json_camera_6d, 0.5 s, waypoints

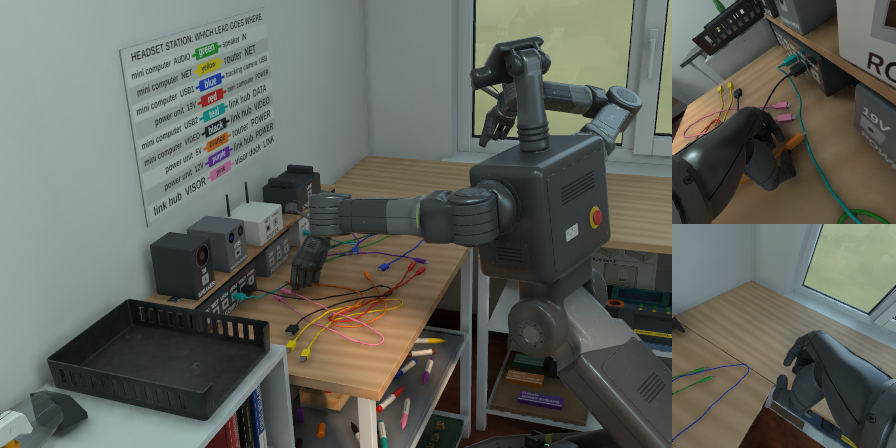R 395 -214 2148, -35 83 43, 20 -38 90, 6, tips 17 32 107, 18 62 108, 7 43 74, -10 40 66, -21 39 60. L -89 162 2016, -10 90 43, 39 -37 84, 7, tips 18 -31 107, 18 -63 108, 7 -43 74, -10 -40 66, -21 -39 60. Base. Camera 907, -6 -92 -38
{"right": {"position": [0.395, -0.214, 2.148], "rotation": [-0.915, -0.401, 0.038, 0.204, -0.380, 0.902], "gripper": 0.006, "thumb": [0.017, 0.032, 0.107], "index": [0.018, 0.062, 0.108], "middle": [0.007, 0.043, 0.074], "ring": [-0.010, 0.040, 0.066], "little": [-0.021, 0.039, 0.060]}, "left": {"position": [-0.089, 0.162, 2.016], "rotation": [-0.914, -0.255, 0.315, 0.393, -0.366, 0.844], "gripper": 0.007, "thumb": [0.018, -0.031, 0.107], "index": [0.018, -0.063, 0.108], "middle": [0.007, -0.043, 0.074], "ring": [-0.010, -0.040, 0.066], "little": [-0.021, -0.039, 0.060]}, "base": [0.000, 0.000, 0.000]}

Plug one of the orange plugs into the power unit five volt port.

{"right": {"position": [0.395, -0.214, 2.148], "rotation": [-0.915, -0.401, 0.038, 0.204, -0.380, 0.902], "gripper": 0.007, "thumb": [0.018, 0.031, 0.106], "index": [0.018, 0.062, 0.108], "middle": [0.007, 0.043, 0.074], "ring": [-0.010, 0.040, 0.066], "little": [-0.021, 0.039, 0.060]}, "left": {"position": [-0.088, 0.162, 2.017], "rotation": [-0.944, -0.225, 0.239, 0.311, -0.379, 0.871], "gripper": 0.005, "thumb": [0.018, -0.033, 0.107], "index": [0.018, -0.060, 0.108], "middle": [0.007, -0.043, 0.074], "ring": [-0.010, -0.040, 0.066], "little": [-0.021, -0.039, 0.059]}, "base": [0.000, 0.000, 0.000]}
